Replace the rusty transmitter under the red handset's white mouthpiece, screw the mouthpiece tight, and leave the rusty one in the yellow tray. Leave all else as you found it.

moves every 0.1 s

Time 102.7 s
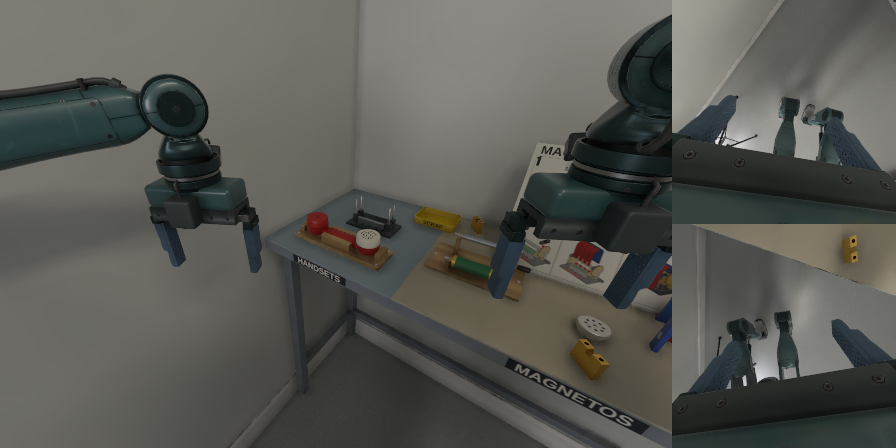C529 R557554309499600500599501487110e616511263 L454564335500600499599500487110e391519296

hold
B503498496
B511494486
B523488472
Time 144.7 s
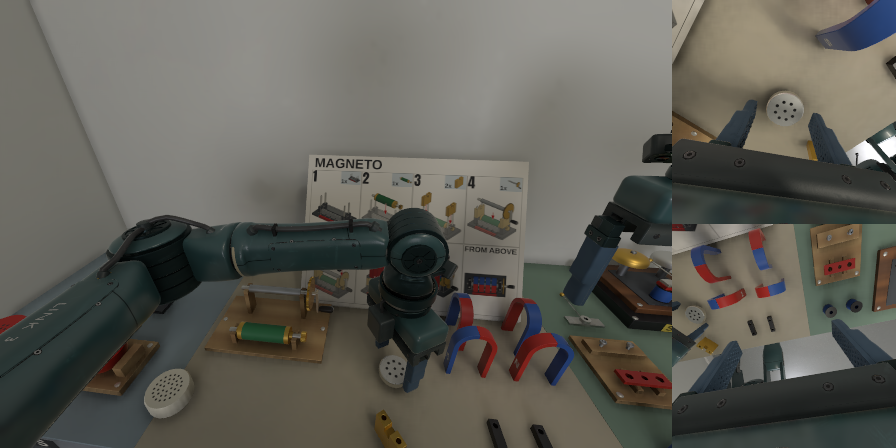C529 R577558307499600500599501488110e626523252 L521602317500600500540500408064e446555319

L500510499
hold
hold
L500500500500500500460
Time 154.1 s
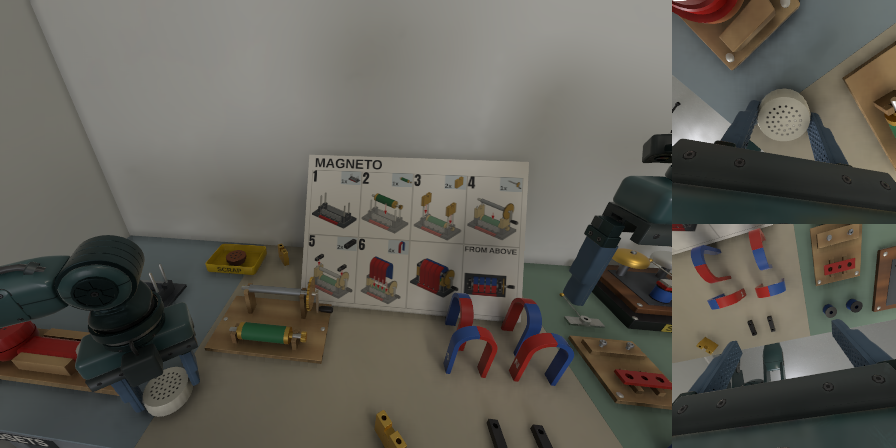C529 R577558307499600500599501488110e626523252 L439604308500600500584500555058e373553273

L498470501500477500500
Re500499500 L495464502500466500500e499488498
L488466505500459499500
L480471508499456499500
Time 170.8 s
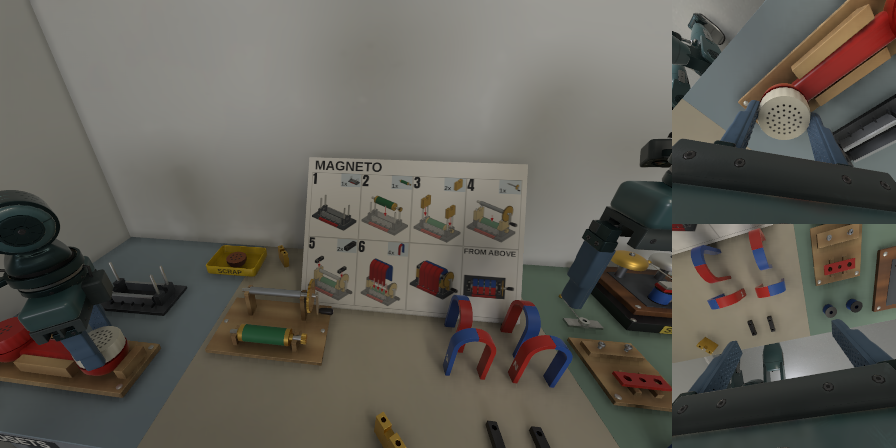C530 R578555303499600500599501488110e627519248 L410592316500600500458500591058e368547254

L500501500500551501500
L500501500500555501500
L500501500500556501500
L500501500500557501500
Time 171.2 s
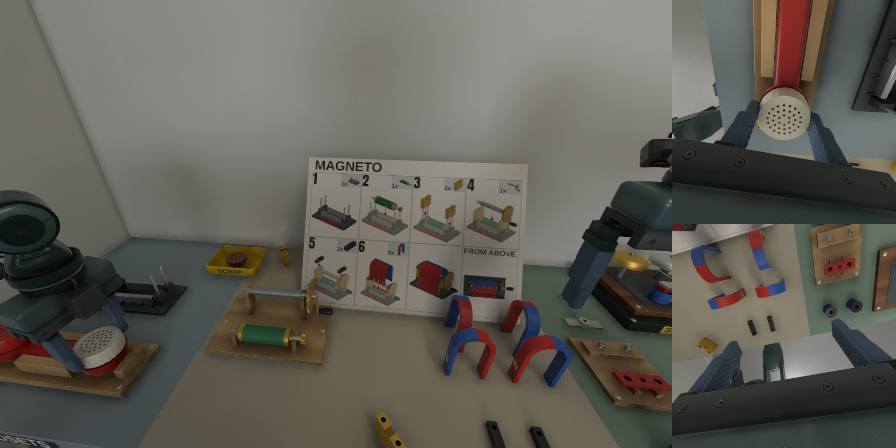C530 R578555303499600500599501488110e627519248 L410592316500600500535500594058e368547255

L500501500501558501500
L500501500501558501500
L500501500500557501500
L500501501500557501500
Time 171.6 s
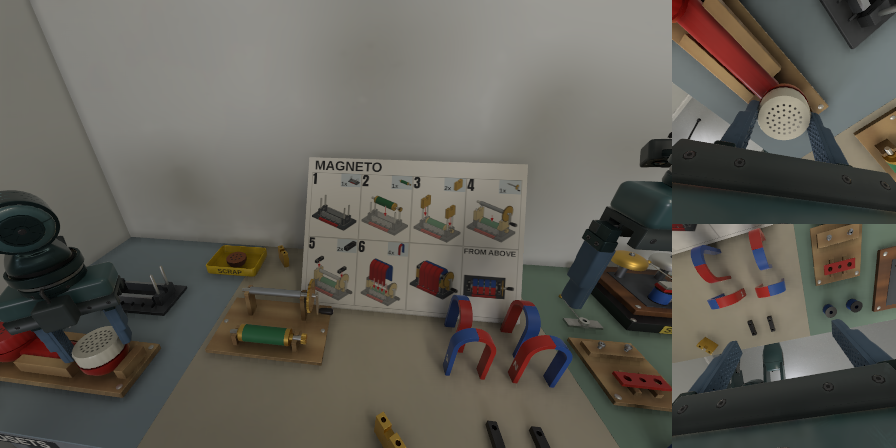C530 R578555303499600500599501488110e627519248 L410592316500600500593500536058e368547255

L500501500501557501500
L500501500501557501500
L500501500500557501500
L500501500500558501500
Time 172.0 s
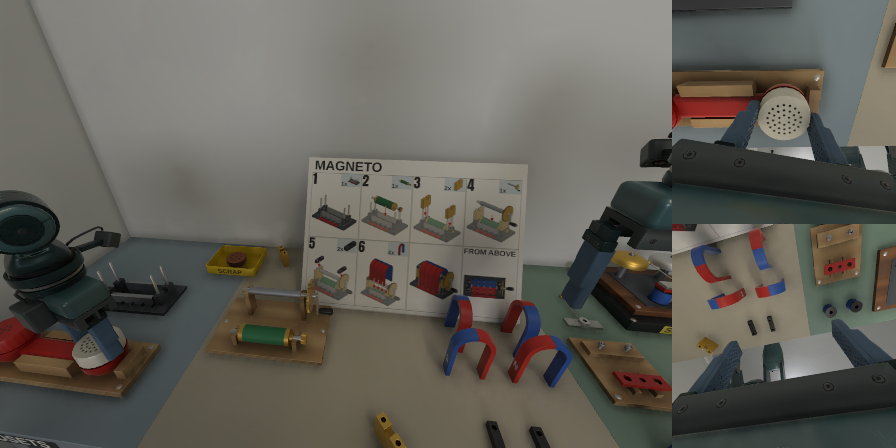C530 R578555303499600500599501488110e627519248 L410592316501600499590499456058e368547254

L500501500501558501500
L500501500501558501500
L500501500501557501500
L500501500500557501500
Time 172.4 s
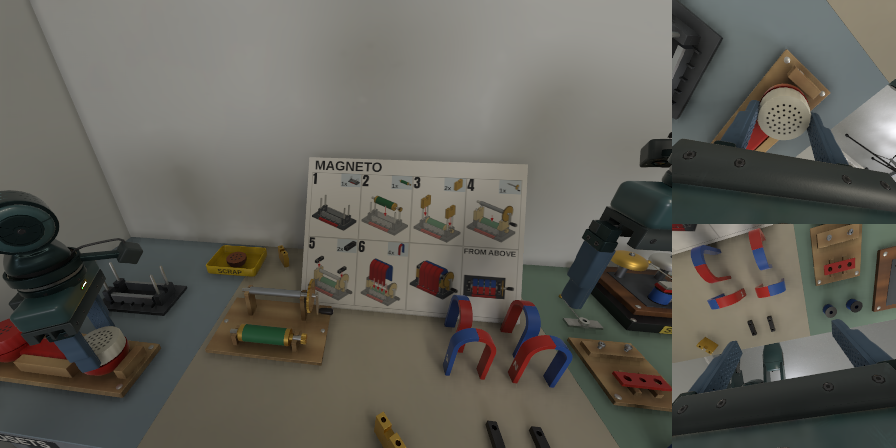C530 R578555303499600500599501488110e627519248 L410592316501600500527500404058e368547254

L501501500501557501500
L500501500501557501500
L500501500501558501500
L500501501500558501500
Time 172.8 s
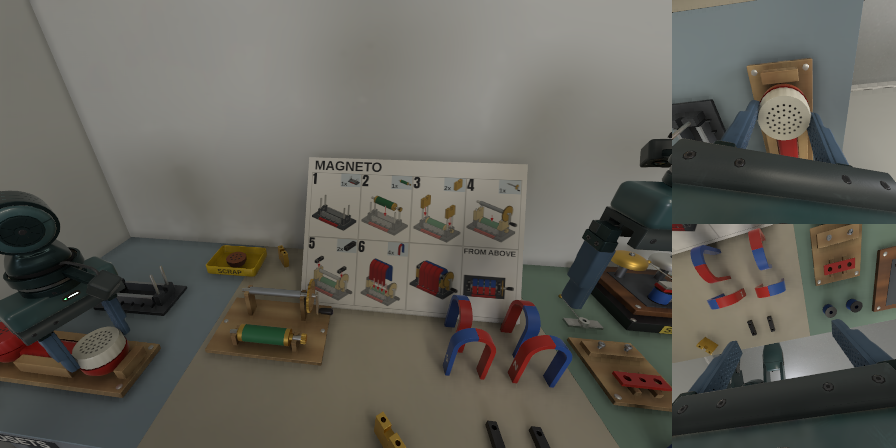C530 R578555303499600500599501488110e627519248 L410592316500600500447500415058e368547255

L500501501500558501500
L500501500500558500500
L500501500501557500500
L500501500501556500500
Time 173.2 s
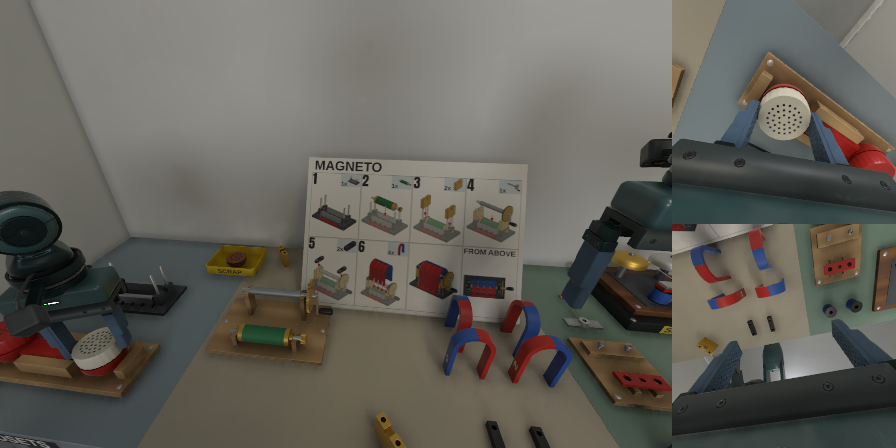C530 R578555303499600500599501488110e627519248 L410592316499600500401499483058e368548255

L500501501500553500500
L500501501500546500510
L500501500500529499507
L500501500
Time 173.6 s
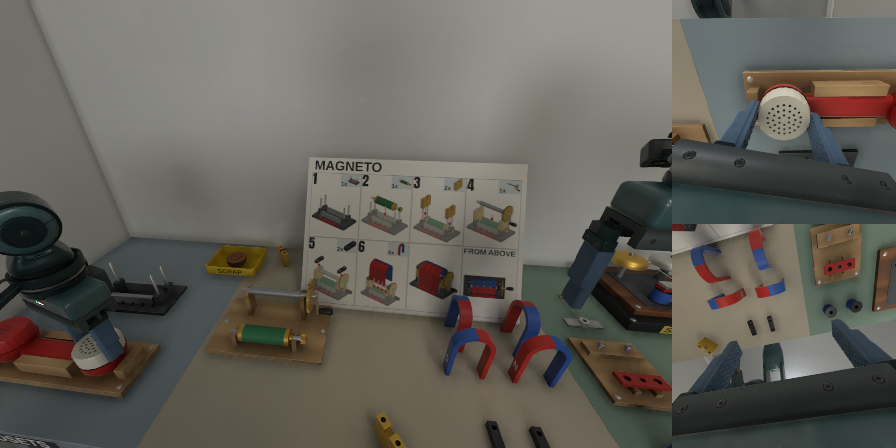C530 R578555303499600500599501488110e627519248 L410592316499600500407499536058e368548255

hold
hold
hold
L500500500500498499500
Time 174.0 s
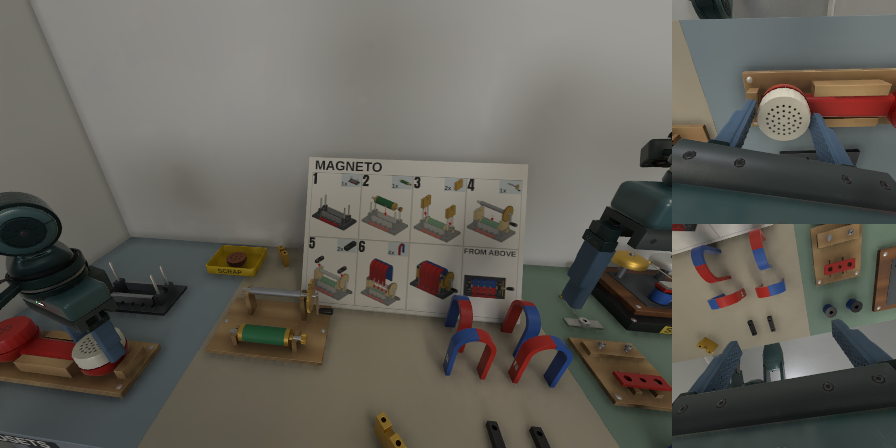C530 R578555303499600500599501488110e627519248 L410593316500600500407500536065e368548255

L500499500500487500500
L500499500500474500500
L500500500500459499500
L500500500500449499500
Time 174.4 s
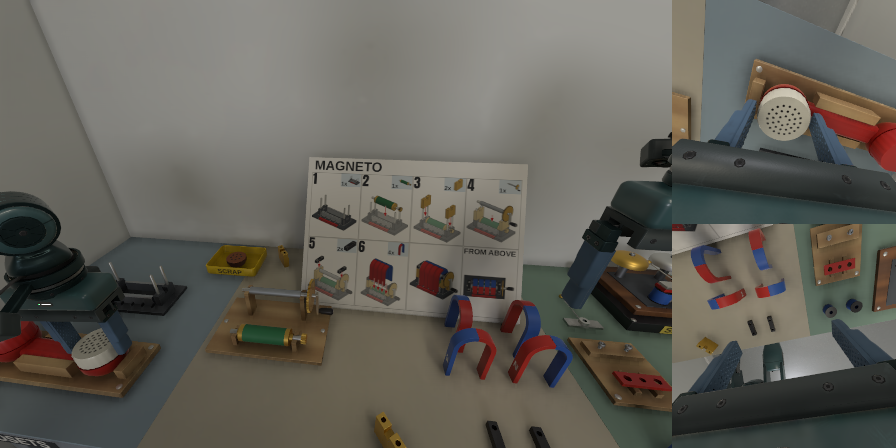C530 R578555303499600500599501488110e627519248 L410593316500600500400500492065e368548254

L500500500500444500500
L500500500500442500500
L500500500500442499500
L500499500500443499500
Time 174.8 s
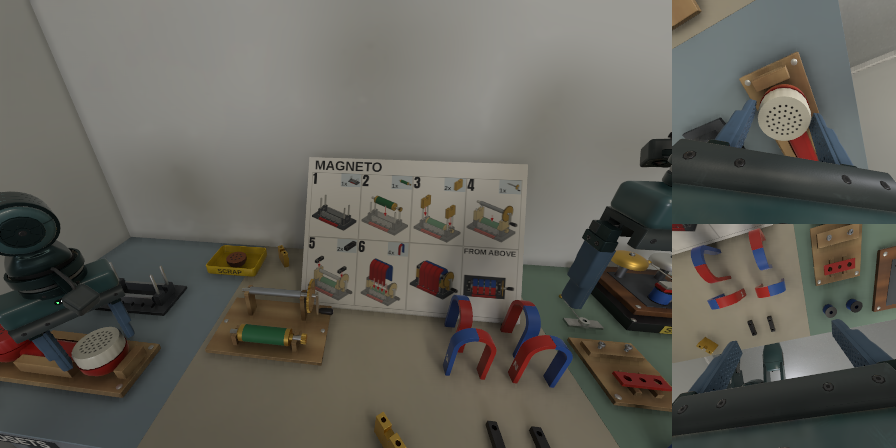C530 R578555303499600500599501488110e627519248 L410593316500600500440500420065e368547254

L500500500499444499500
L500500500499443499500
L500500500500442500500
L500500500500443500500
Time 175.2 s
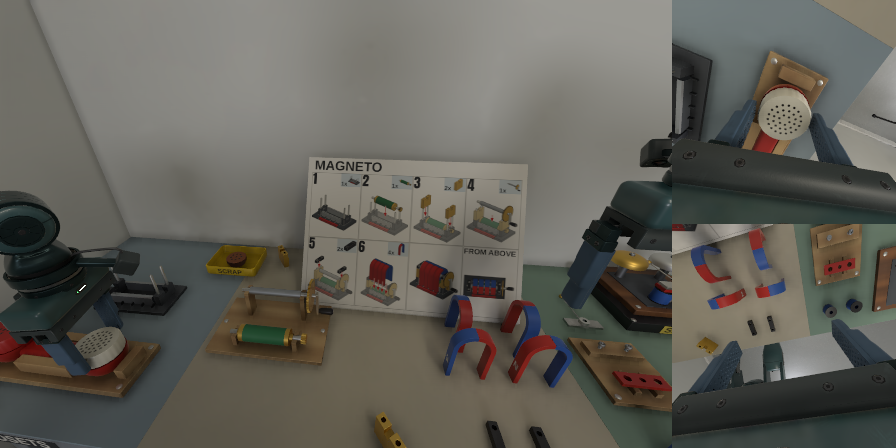C530 R578555303499600500599501488110e627519248 L410592316500600500518500402065e368548254

L501500500500443499500
L500500500499445499500
L500500500499453500500
L500500500500465500500
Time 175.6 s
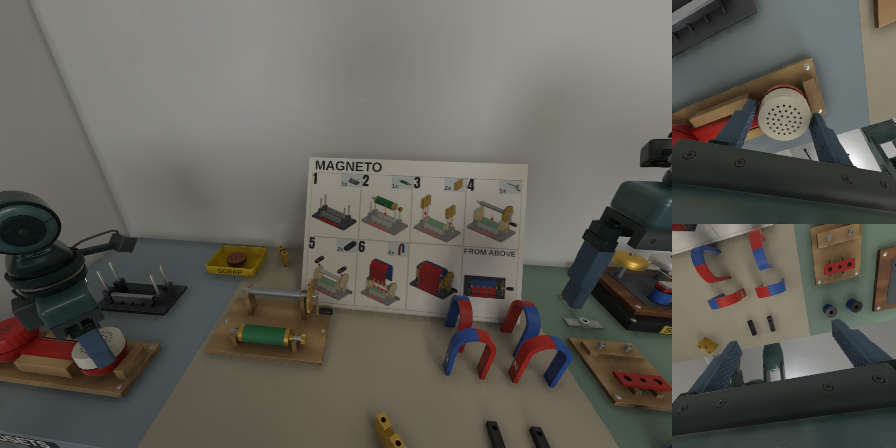C530 R578555303499600500599501488110e627519248 L410592316500600500579500439065e368548255

L500500500500481500500
L500500500500493500500
hold
L500500500500500500482
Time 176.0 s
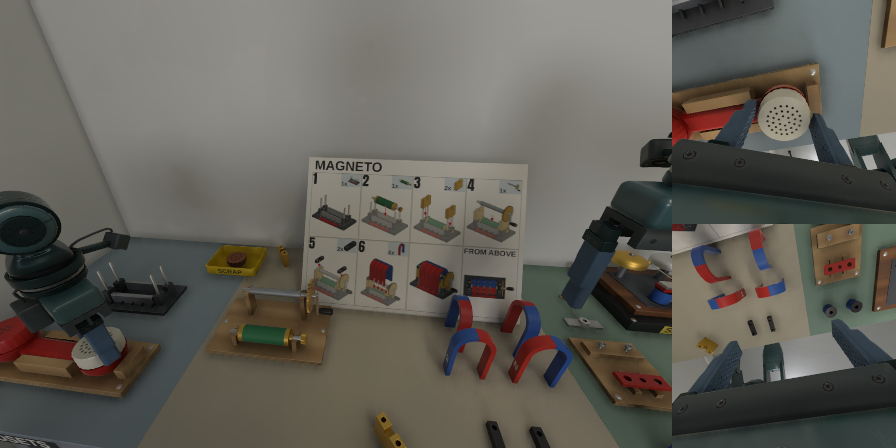C530 R578555303499600500599501488110e627519248 L410592316500600500586500448065e368548255

L500500500
hold
hold
L500500500500502500500
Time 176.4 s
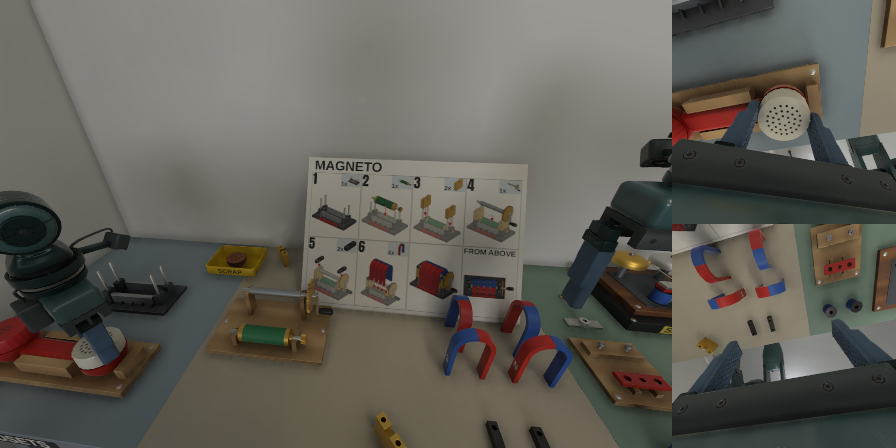C530 R578555303499600500599501488110e627519248 L410592316500600500586500448058e368548255

L500500500500510500500
L500501500500520500500
L500501500500536500500
L500501500500549500500
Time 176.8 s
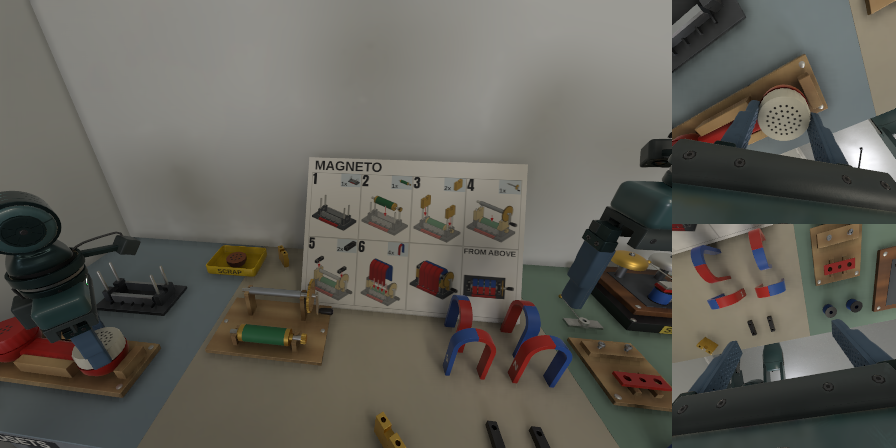C530 R578555303499600500599501488110e627519248 L410593316500600500559500419058e368548255

L500501500500555500500
L500501500501557500500
L500501500501557501500
L500501501501557501500
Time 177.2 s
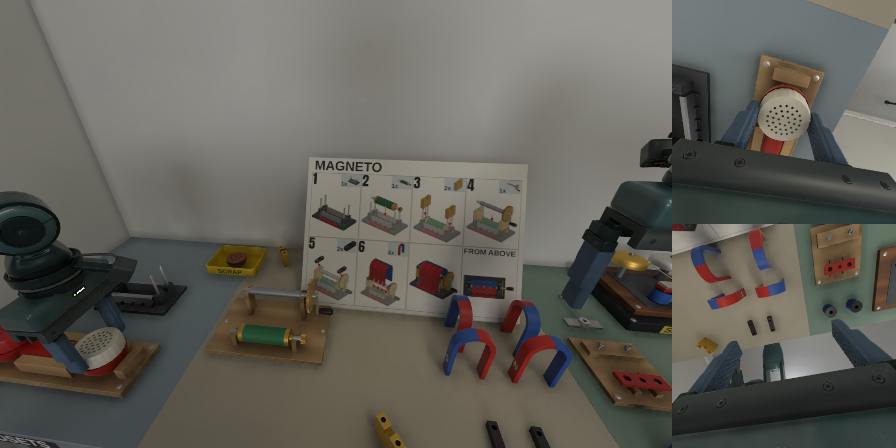C530 R578555303499600500599501488110e627519249 L410593316500600500482500402058e368548255

L500501501500558501500
L500501501500556501500e499498500
L500501501501544501500
L500501500501531500500
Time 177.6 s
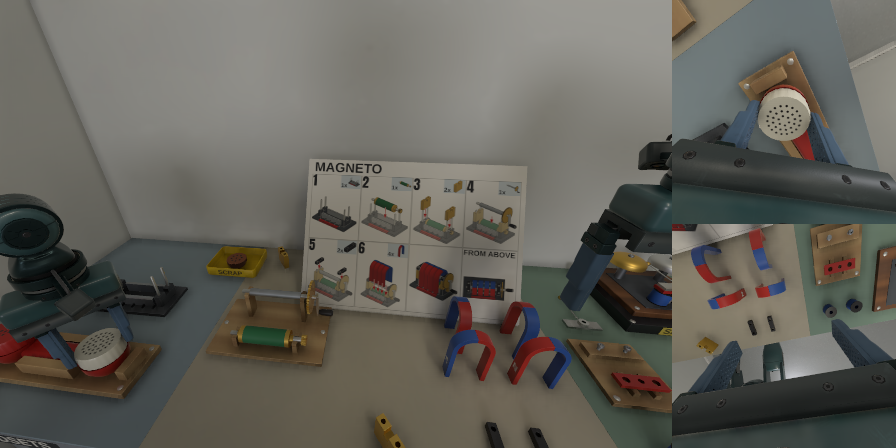C530 R578556303499600500599501488110e627519248 L410593316500600500422500437058e368548255

L500501500501526500500
L500501500500526500500
L500501500500523500500
L500501501500519500500
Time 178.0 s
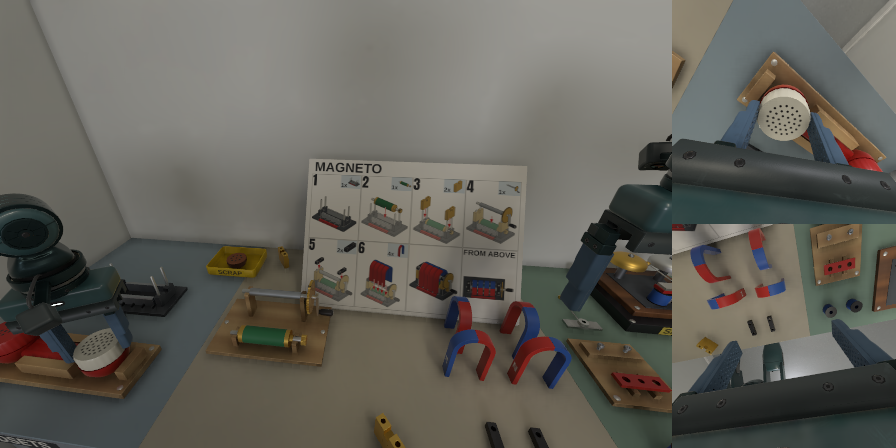C530 R578556303499600500599501488110e627520248 L410593316500600499406500466058e368548255

L500501501501515500500
L500500501501512500500
L500500501501509500500
L500500501501507500500
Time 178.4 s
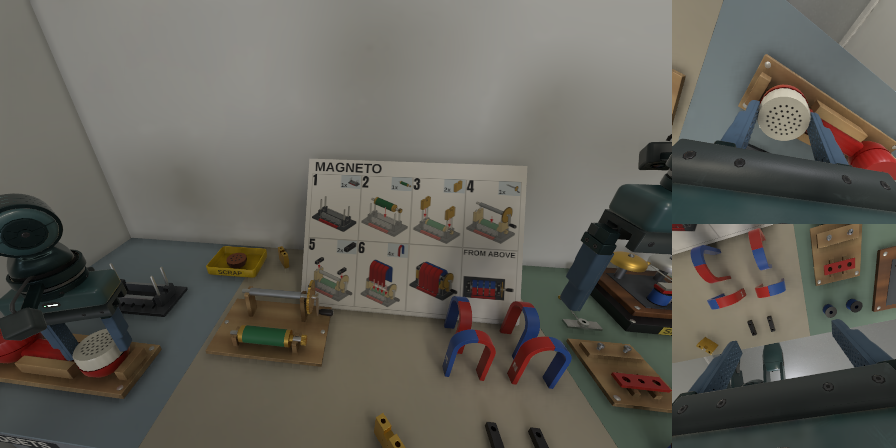C530 R578556303499600500599501488110e627520248 L410593316500600499402500478058e368548255

L500500500500499500500
hold
hold
hold
hold
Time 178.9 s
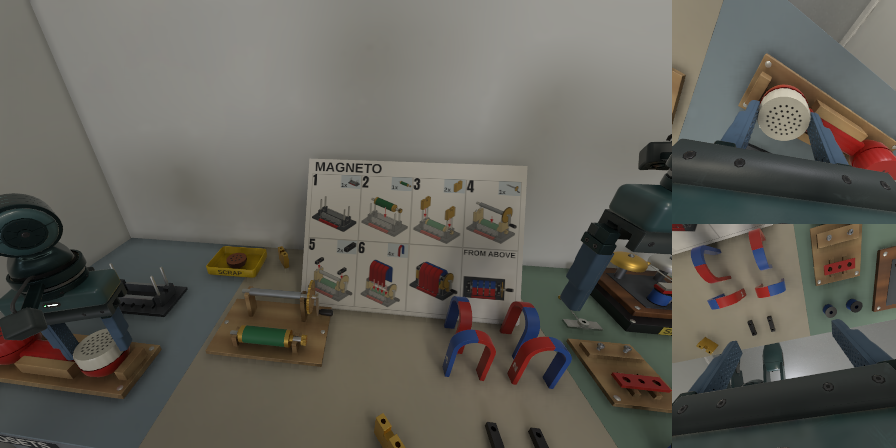C530 R578556303499600500599501488110e627520248 L410593316500600499403500477058e368548255

L500500500500499500514
hold
hold
hold
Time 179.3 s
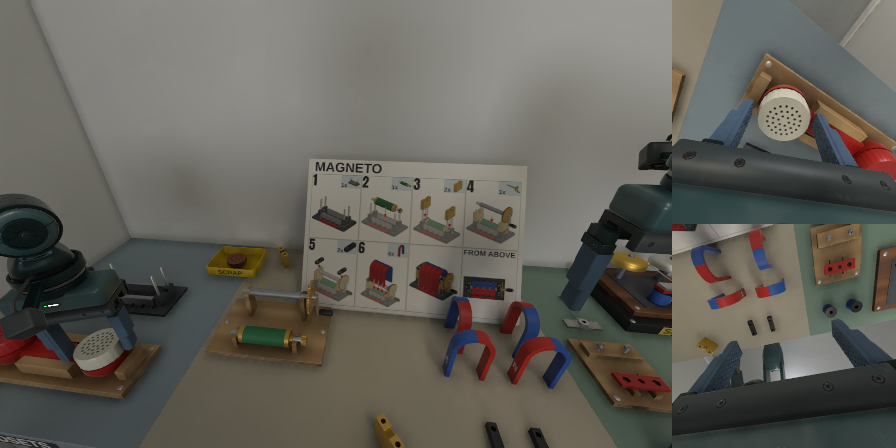C530 R578556303499600500599501488110e627520248 L410593316500600499403500477072e368548255

L500497500500500500518
L500488500
L500477499501500500500
L502466497502500500500
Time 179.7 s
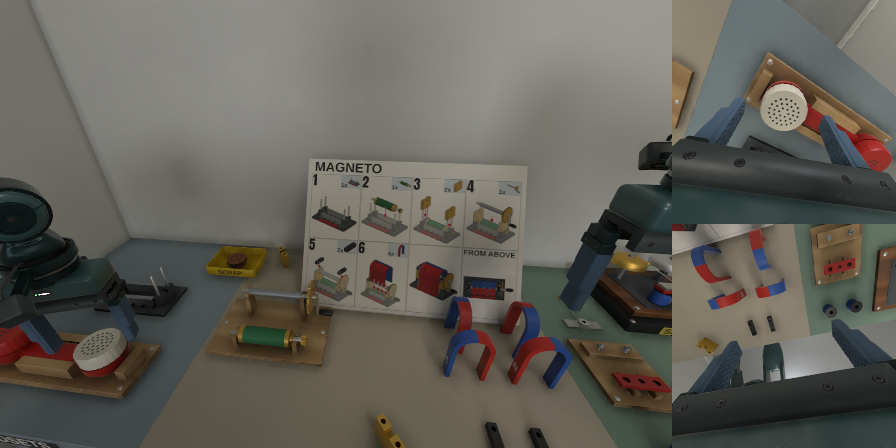C530 R578556303499600500599501488110e627520248 L410587316500600500403500477090e368548255

L503460493505500501500
L505460490510500502500
L505466488513499503500
L505474490511500503500
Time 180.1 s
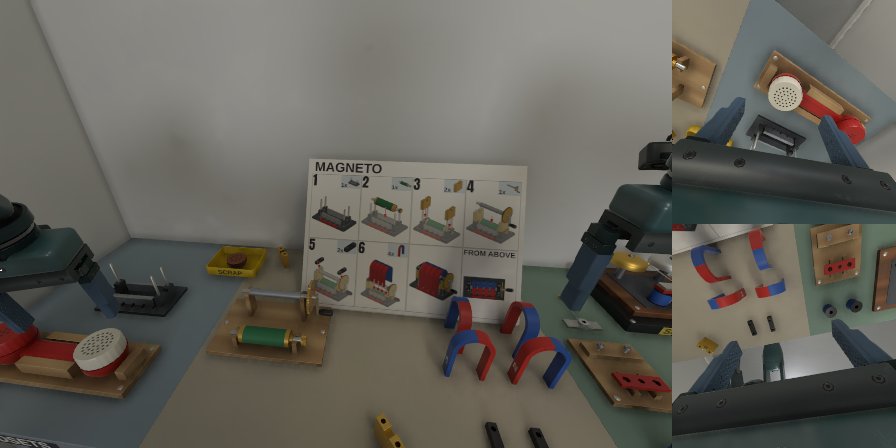C530 R578556303499600500599501488110e627520248 L412571312496599515403500476090e367543251

L503484494507500502500
L501493498
hold
hold
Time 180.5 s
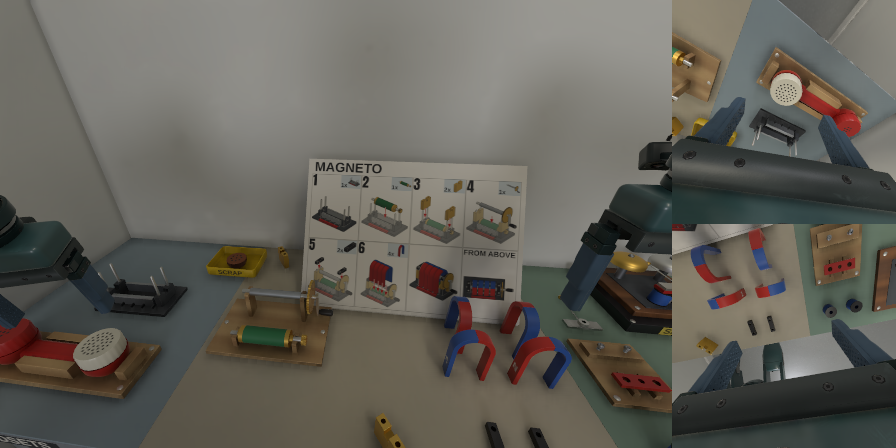C530 R578556303499600500599501488110e627520248 L412568311495598519403500476090e367540248

hold
hold
hold
hold
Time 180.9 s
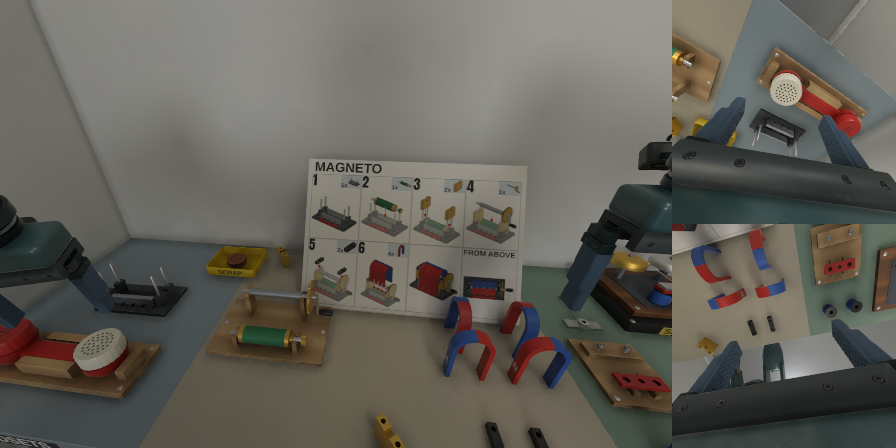C530 R578556303499600500599501488110e627520248 L412568311495598519403500476090e367540248

hold
hold
hold
hold
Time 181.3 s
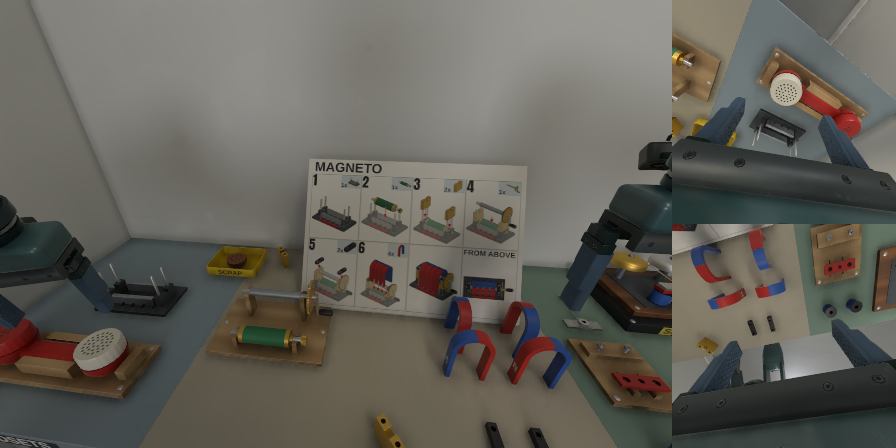C530 R578556303499600500599501488110e627520248 L412568311495598519403500476090e367540248

done
